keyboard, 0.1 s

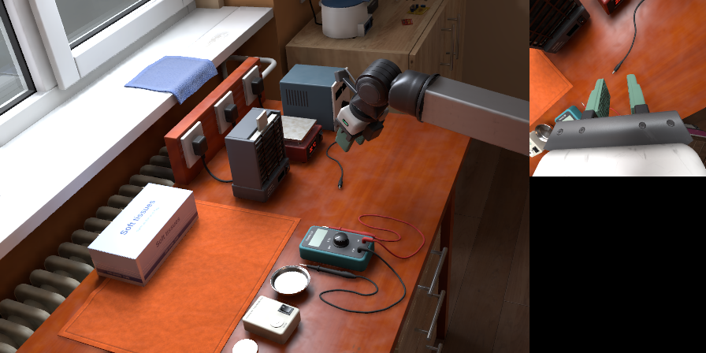R 95 701 1139, -30 87 38, 81 2 59, 30. Camera 835, -7 56 82, 99 13 0

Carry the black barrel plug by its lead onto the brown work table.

> a5 f9 w21 i1 q1
